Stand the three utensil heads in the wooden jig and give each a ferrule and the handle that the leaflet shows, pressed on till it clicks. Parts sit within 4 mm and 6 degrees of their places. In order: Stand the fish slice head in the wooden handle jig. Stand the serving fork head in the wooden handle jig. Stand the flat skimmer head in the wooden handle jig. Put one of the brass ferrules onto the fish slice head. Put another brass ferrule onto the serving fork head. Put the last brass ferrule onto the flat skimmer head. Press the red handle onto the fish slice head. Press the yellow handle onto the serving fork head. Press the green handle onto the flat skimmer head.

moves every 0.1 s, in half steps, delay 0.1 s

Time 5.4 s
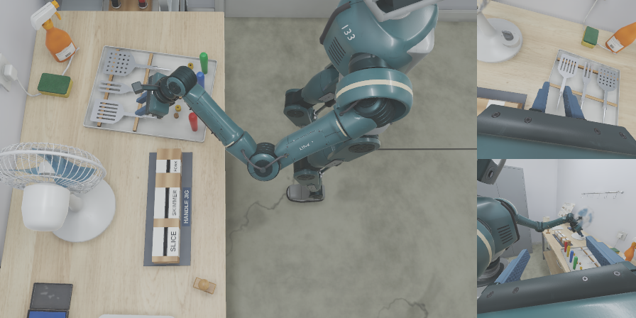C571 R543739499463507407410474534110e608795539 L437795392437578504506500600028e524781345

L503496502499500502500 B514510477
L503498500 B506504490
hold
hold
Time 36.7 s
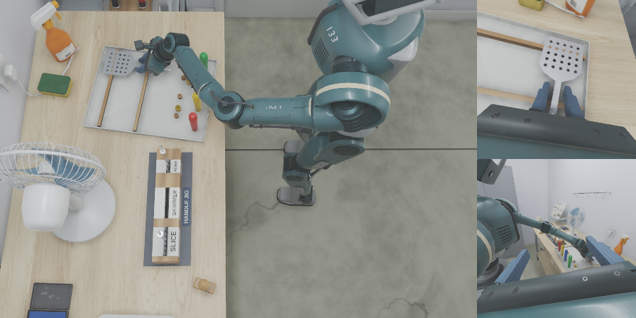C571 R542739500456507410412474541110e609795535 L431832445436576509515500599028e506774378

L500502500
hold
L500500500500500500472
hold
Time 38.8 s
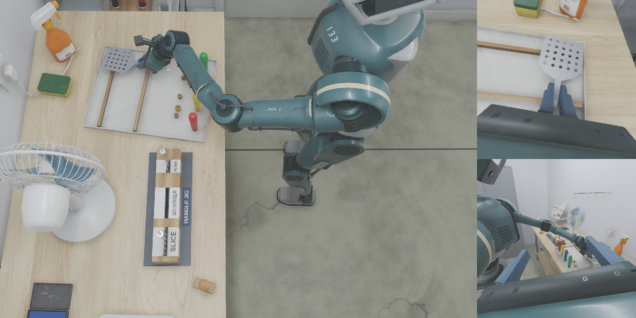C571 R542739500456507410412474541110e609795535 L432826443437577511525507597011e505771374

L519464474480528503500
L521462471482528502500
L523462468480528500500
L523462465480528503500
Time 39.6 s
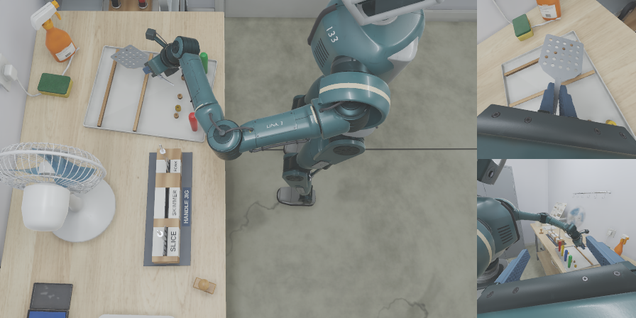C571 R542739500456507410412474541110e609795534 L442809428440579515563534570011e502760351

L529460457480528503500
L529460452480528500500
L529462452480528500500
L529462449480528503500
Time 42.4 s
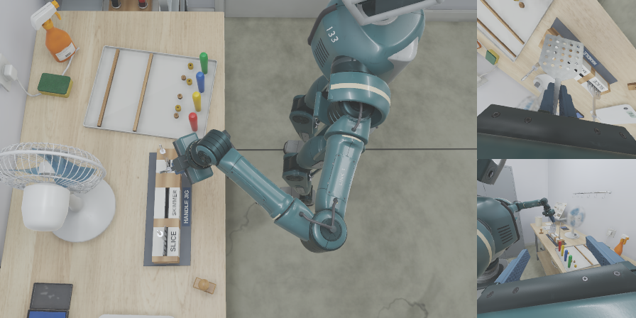C571 R543739500456507410412474541110e609795534 L470777337456590506537524410011e554742291

L479518450480528500500
L476522455480528500500
L472524460479528502500
L471524469479528502500
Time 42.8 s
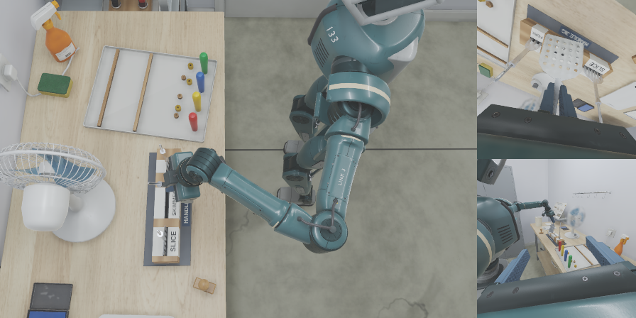C571 R543739500456507410412474541110e609795534 L465782326457590502516510402011e555743291

L472522477482526502500
L483514490488516499500
L494504498
L500498500
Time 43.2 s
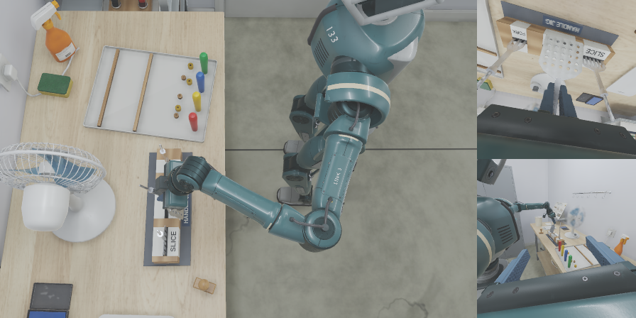C571 R542739500456507410412474541110e609795534 L460786322457590499500499400011e552743291

hold
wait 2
L500500503501500513500
L501504506500500524500
L503504507499500529500
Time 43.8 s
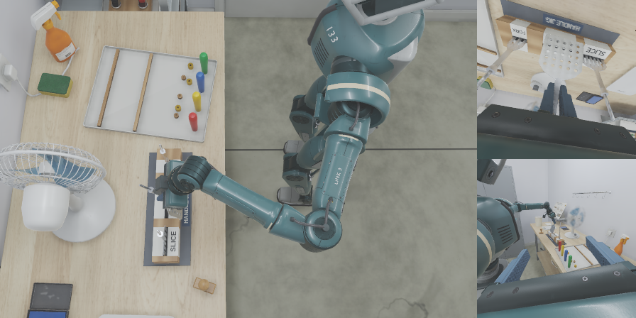C571 R542739500456507410412474541110e609795534 L460786323453588499500499400011e554743291

L503504507499502529500
L501504506499502529500
L501504506500500527500
L498510506501500526500
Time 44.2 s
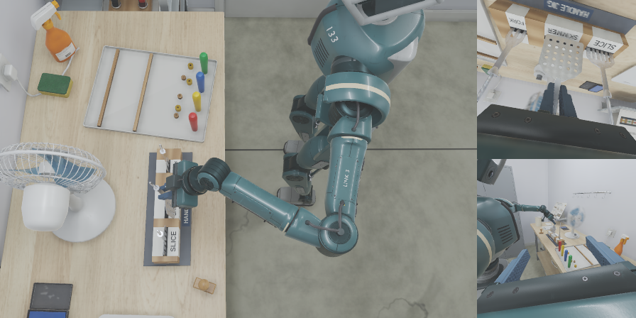C571 R542739500456507410412474541110e609795535 L460787324434576499500499400011e562744289

L495516506501502523500
L496516505
L499516502
L500516500500500500500
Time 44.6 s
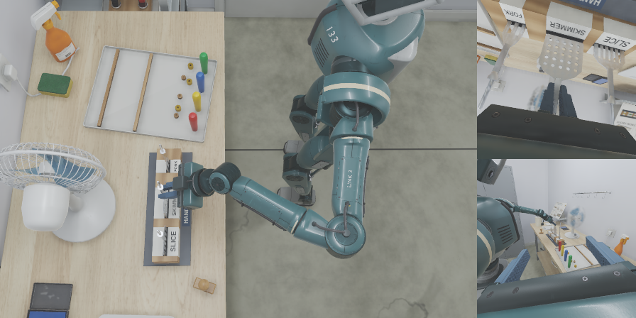C571 R542739500456507410412474541110e609795535 L459790325424565500499500400011e566744288

L500516500
hold
hold
hold
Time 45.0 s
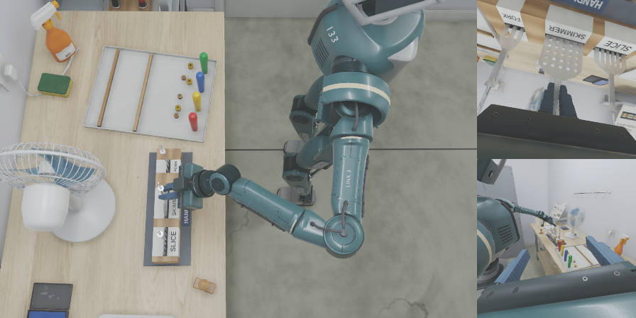C571 R542739500456507410412474541110e609795535 L459793325423564500499500400011e566744288

L503500500
L503504500
L502518501
L500534500
L500542500
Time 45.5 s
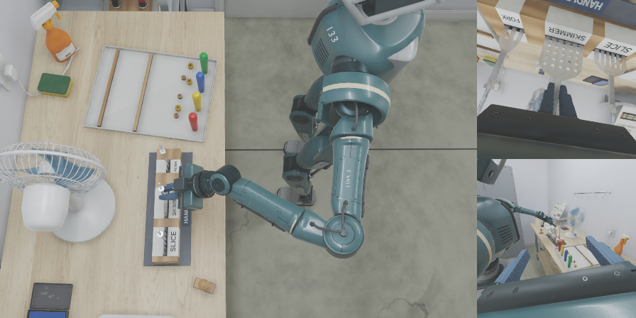C571 R543739500456507410412474541110e609795534 L459794325423564500500500400011e565744288

L500540500498502499517
L500524500
L500508500
hold
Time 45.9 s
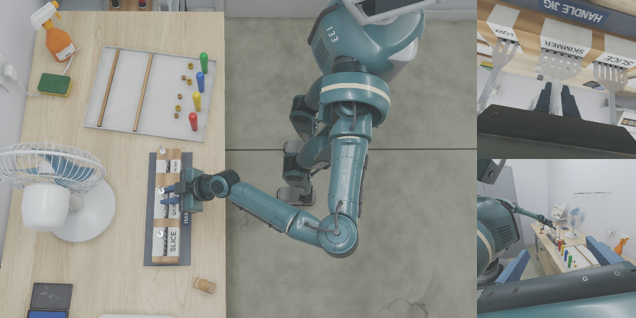C571 R542739500456507410412474541110e609795534 L459802325423564500499499400025e563745289

hold
hold
hold
L524488500500498500500
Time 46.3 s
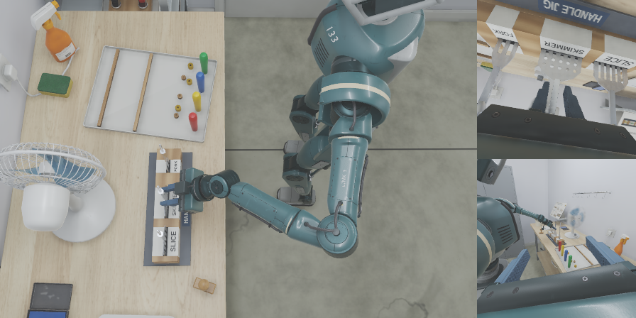C571 R542739500456507410412474541110e609795534 L459802325423564500499499400028e563745289

L548476502503496500500
L549474508507484497500
L538482515510474493500
L526488521513470489500
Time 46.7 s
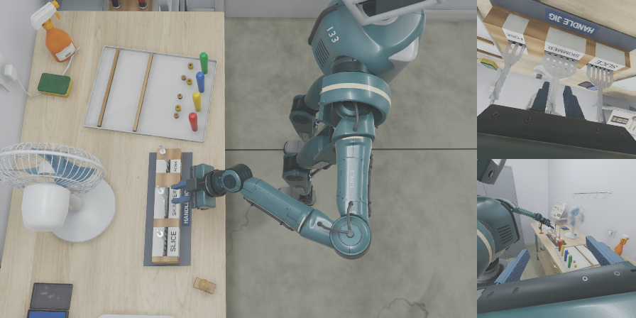C571 R543739500456507410412474541110e609795534 L468798327425566496508503400028e570743288

L518490526513468489500
L515492531513468489500
L511492533514468488500
L509494536514468488500
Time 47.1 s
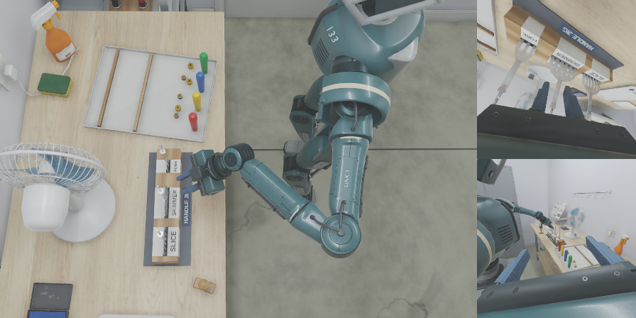C571 R543739500456507410412474541110e609795534 L472795332433572485532510406028e564744288

L508494540513470489500
L507492542514470491500
L504492542515470489500
L503494544514470488500
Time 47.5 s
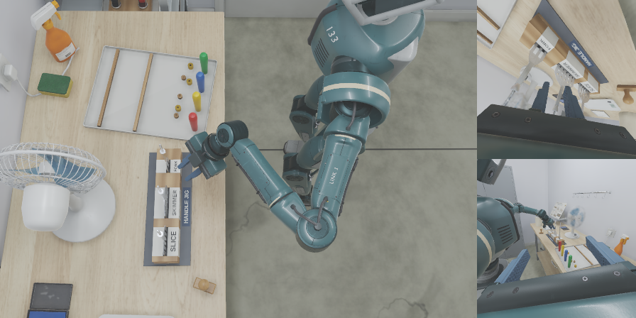C571 R543739500456507410412474541110e609795534 L474794341443580478554516418028e551745292

L502494548514468488497e431494531
L501494550513468489500e431490534
L500496552513470489500
L498494558514470488500
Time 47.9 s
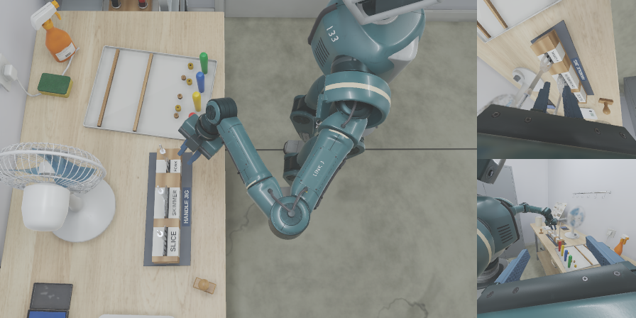C571 R542739500456507410412474541110e610795534 L475792352457586474574518435025e536744299

L497494559514470488500
L494494563513468489500
L495496565513468489500
L493498569511470491500
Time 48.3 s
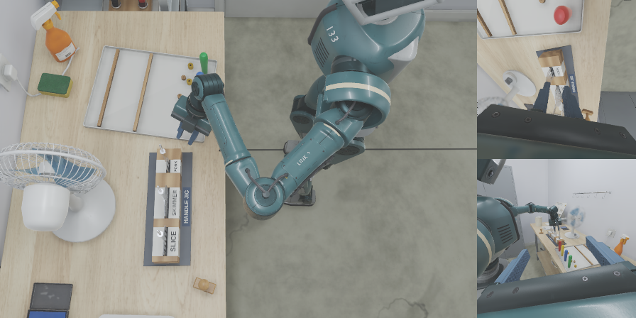C571 R542739500456507410412474541110e610795534 L474791365471592474589516457025e523743309

L490498572511470491500
L489498576511468491500e450496565
Re500500500 L489502581511468491500e455484569
L488504585511468491500e460482572
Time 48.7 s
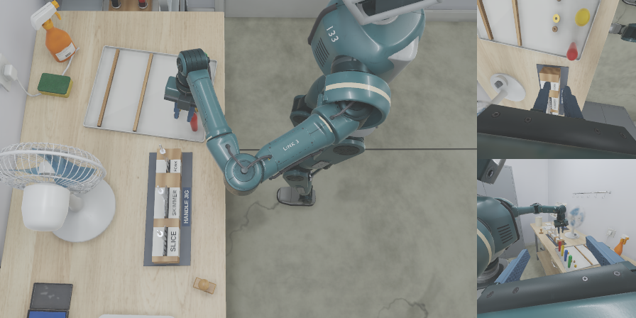C571 R542739500456507410412474541110e610795534 L472791382484596476598511481025e511743323

L486506591510466493500e463494579
L485512595507466493500e465502590
L486518598506466495500e471508592
L486524598505466496500e477516594
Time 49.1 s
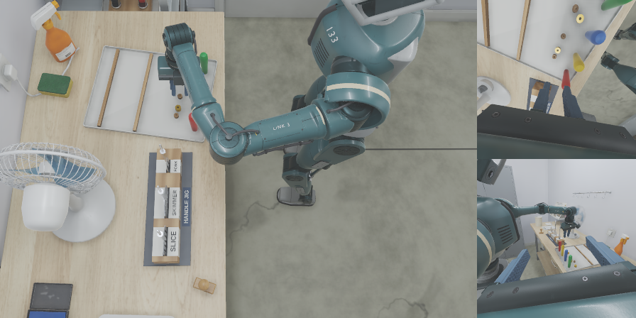C571 R542739500456507410412474541110e609795535 L469793402496598479600506508025e503742342

L490532599504466495500
L493540596501468496500
L495546593500468497500
L501552584498466499500
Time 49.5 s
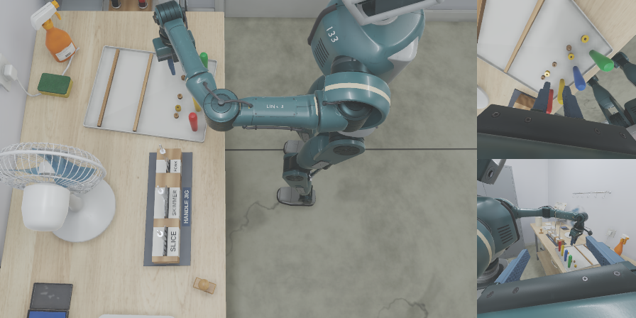C571 R542739500456507410412474541110e609795534 L467800424505598480594502533025e499746365

L507558576497468498500
L510562564497468498500
L513564557497466498500
L514560545500466497500
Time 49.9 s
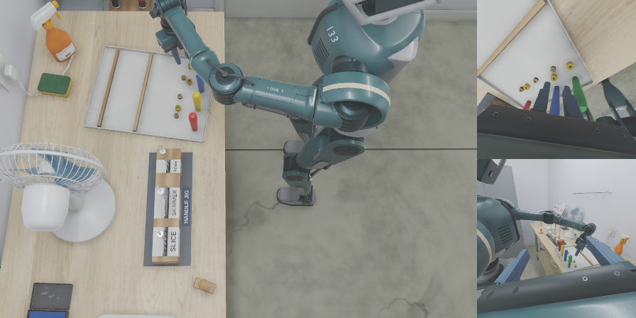C571 R542739500456507410412474541110e609795534 L469813440512597480582501557025e502752386

L515554533501470498500
L507532517503482500500
L501510506
hold
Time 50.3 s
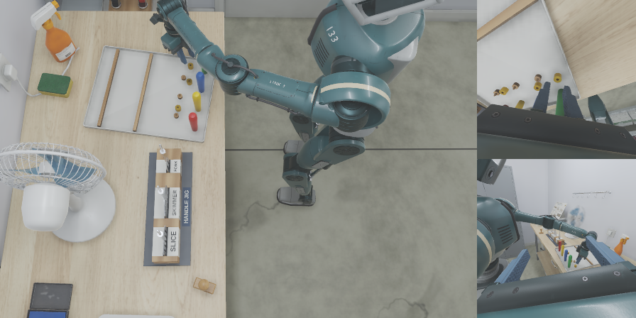C571 R542739500456507410412474541110e609795534 L472822446517597483571500571025e507758395

L500500500500500500500
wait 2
L506520495
L510540493
L509540494
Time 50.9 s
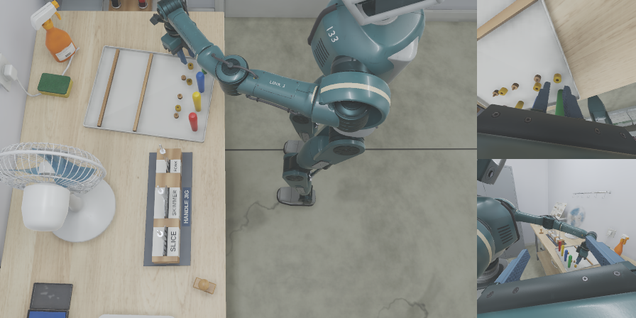C571 R543739500456507410412474541110e609795534 L472824446517597483571500571025e506759395

L504530498
L500526500
L500522500
L500514500
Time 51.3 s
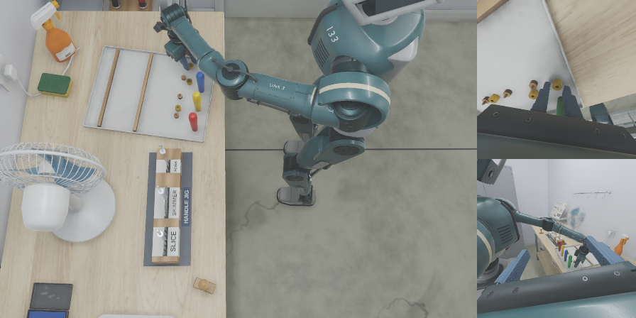C571 R543739500456507410412474541110e609795534 L474831445517597483571500571025e507762395

hold
hold
hold
L498500499500500500475
hold
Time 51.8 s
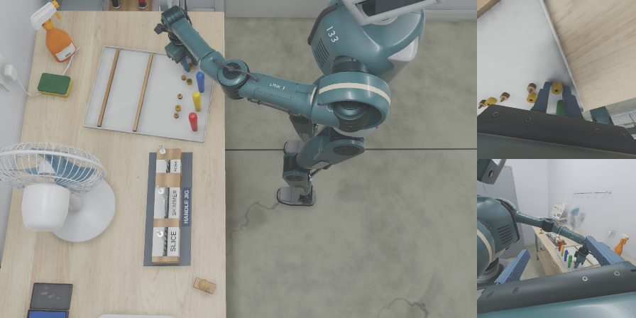C571 R543739500456507410412474541110e609795534 L474833445517597483571500571025e508763395

hold
hold
hold
hold
L500476500499502502500
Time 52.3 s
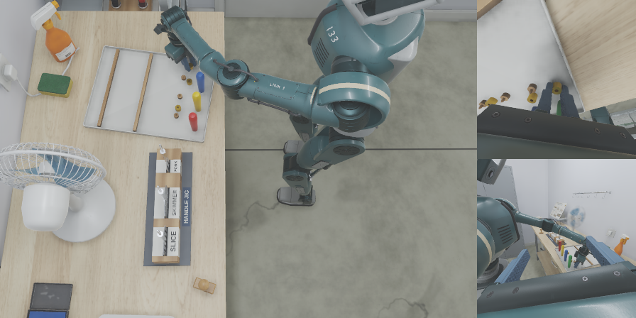C571 R542739500456507410412474541110e609795534 L473833445517597483571500571017e508763395

L499450494499508502500
L493436473497518500500
L487432449494528501500
L484428434494532501500
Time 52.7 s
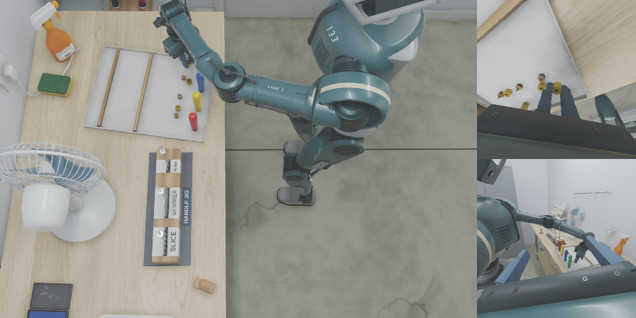C571 R543739500456507410412474541110e609795534 L472822441514597480577502563017e505759390

L482426426493532500500
L483428424492530501500
L484430422493530503500
Re500502500 L484432419494528501500e494440429
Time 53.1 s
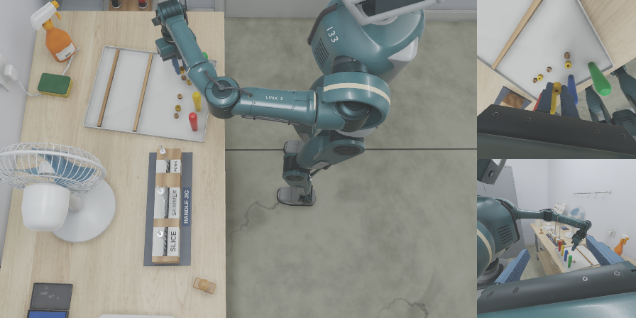C571 R542739500456507410412474541110e609795534 L468806424506596472591506542017e500749375

L485434418493528500500e501426434
L485434415493528500500e506436433
L486436416494528501500e513442431
L487440412494530501500e519442430
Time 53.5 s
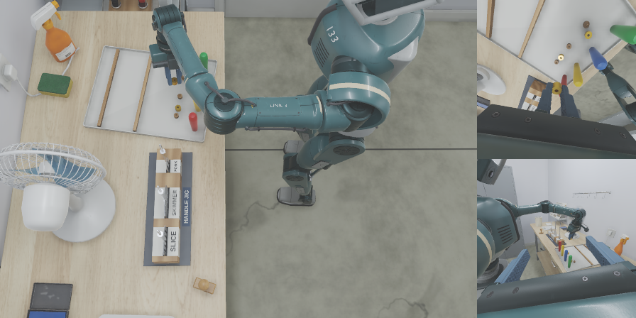C571 R543739500456507410412474541110e609795534 L464791406499595467597508521017e500736359

L489442413494530501500
L488444410496528499500
L489448409497528500500
L491450407497530500500
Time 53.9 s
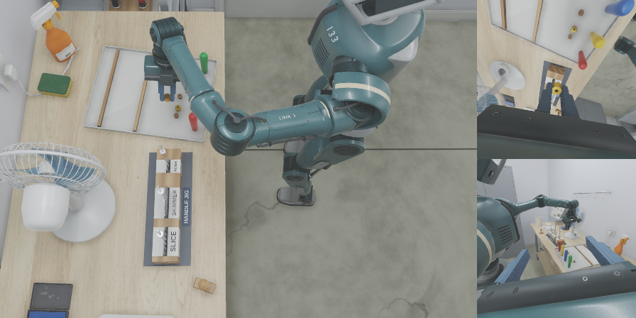C571 R543739500456507410412474541110e609795534 L462779386491594466600509498017e505726342

L491452407496530499500
L492456405497530498500
L492462401498530499500
L495466400498530499500
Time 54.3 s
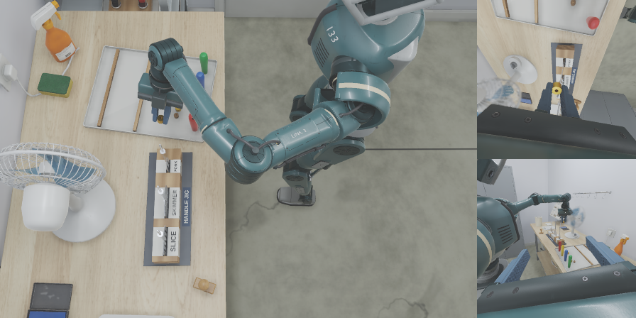C571 R542739500456507410412474541110e609795534 L459769365484593468596508475017e513723325

L497468402498530496500
L498472400498530496500
L498478400500530497500e553508447
L499484398501532496500
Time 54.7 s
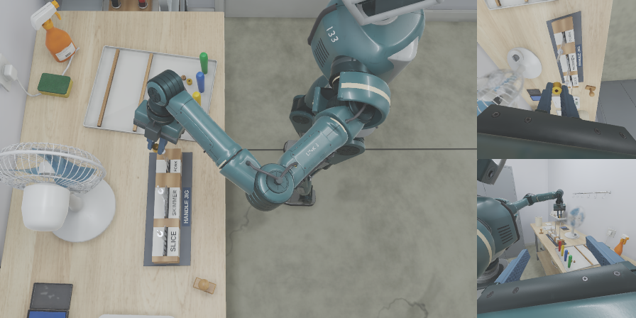C571 R542739500456507410412474541110e609795534 L459762343479594472588506453017e524725311

L500490397500532493500
L502496398500532493500
L503500396502532494500
L505508397502532494500
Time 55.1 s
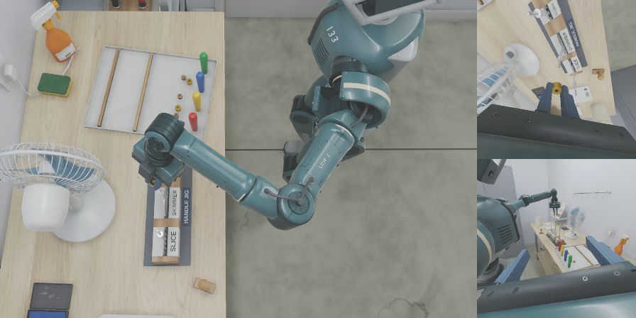C571 R542739500456507410412474541110e609795534 L459760320478595479574502433017e535729301

L507518401500532493500
L506528416500532493500
L505534435502530494500
L504536464501518496500
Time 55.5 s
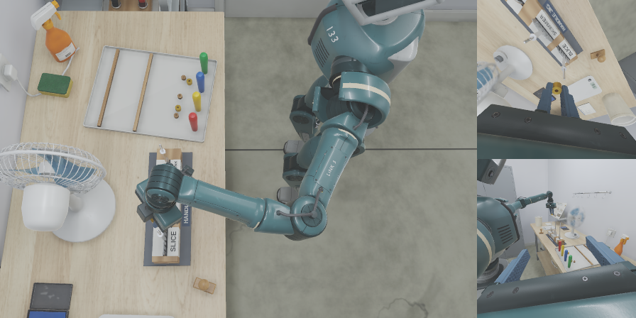C571 R542739500456507410412474541110e609795534 L460765300479597486556500417017e542733296

L500530490
L499518502
hold
hold
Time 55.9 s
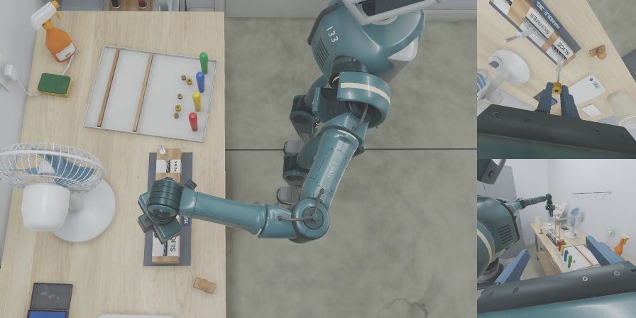C571 R542739500456507410412474541110e609795534 L460770297479597487552500414017e544735295

hold
L501506498
L501512498
L501514498
L500514500
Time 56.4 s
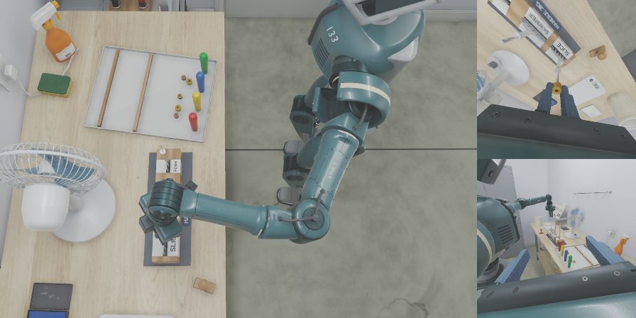C571 R542739500456507410412474541110e609795534 L460772297479597487552500414017e544736295

L500514500
L500514500
hold
hold
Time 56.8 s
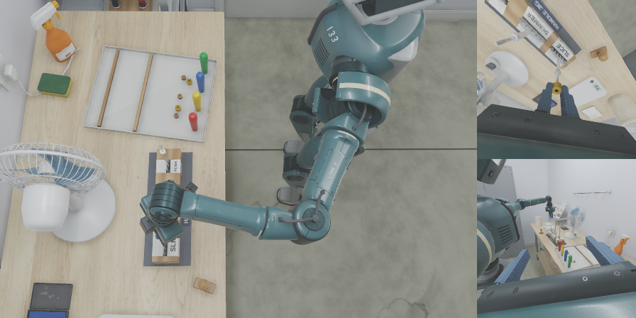C571 R542739500456507410412474541110e609795534 L460775297479597487552500414017e545737295

hold
L500522500
L500544500
L501552498
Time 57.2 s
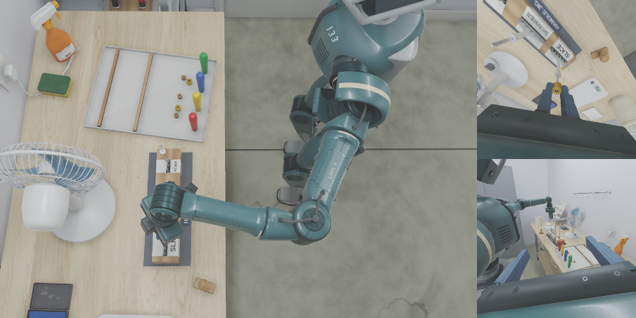C571 R543739500456507410412474541110e609795534 L460778297479597487552500414017e545737295

L500546500500502500514
L500526500
L500508500
hold
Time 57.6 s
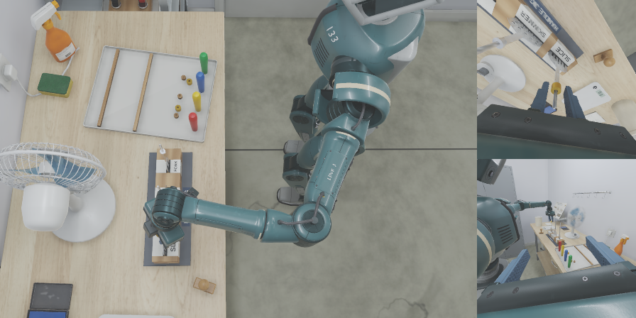C571 R542739500456507410412474541110e609795534 L460786297479597488551500414031e546739294

hold
hold
L517484510500498500500
L535470523500494500500
L542470530500484500500
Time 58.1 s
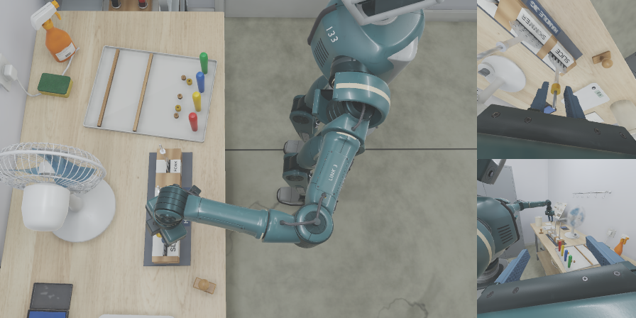C571 R542739500456507410412474541110e609795534 L463784299479597487552500415031e547739293

L539478535498472499500
L531486539500466497500
L527492544500466497500
L524494549500466497500
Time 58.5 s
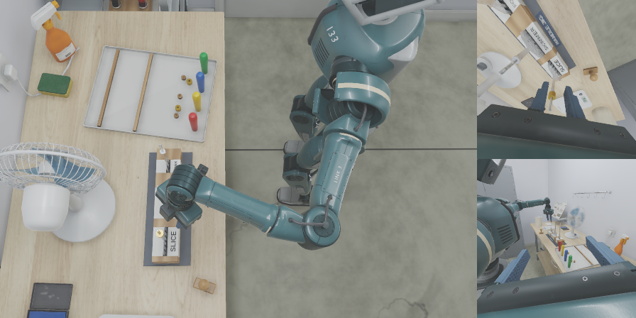C571 R542739500456507410412474541110e609795534 L471779307483597482569499428031e550740292

L520496551501464496497
L515498555501464496500
L511498560500466497500e469482515
L509500563500466497500
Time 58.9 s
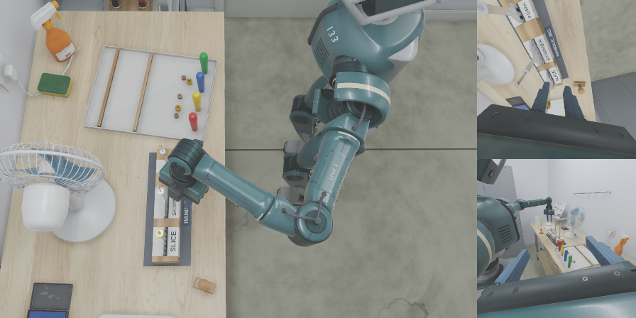C571 R542739500456507410412474541110e609795534 L475779318491597478586497449028e546738294

L506498563501466498500
L504502567501466498500
L501502570500464497500
L497502572500464497500
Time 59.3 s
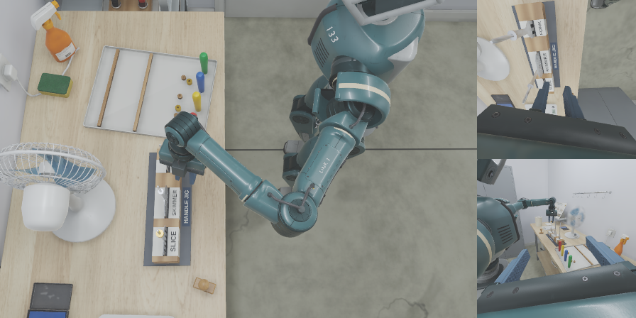C571 R543739500456507410412474541110e609795534 L476778333498597476596495473028e538734299

L495504573500466497500
L493506574500466497500e448484544
L492508576498466499497e451480548
L490510579498466499500
